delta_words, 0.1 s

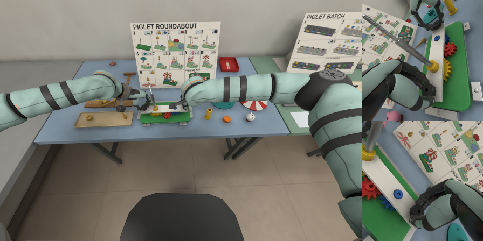R 17 460 380, 1 100 -1, -16 1 99, 20, tips 14 23 104, 20 55 105, 5 56 105. L -172 461 373, -1 100 -1, -73 -1 -68, 21, tips 12 -22 104, 20 -57 105, 5 -56 105. Base. Head 1 46. Camera 518, 0 84 54, 100 0 0

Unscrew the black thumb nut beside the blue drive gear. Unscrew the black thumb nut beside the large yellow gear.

R right 1 ccw 21 close 16t500513496i499493498m500492497 L right 1 near 1 ccw 25 close 16t502486496i500505499m500505498 B500500500
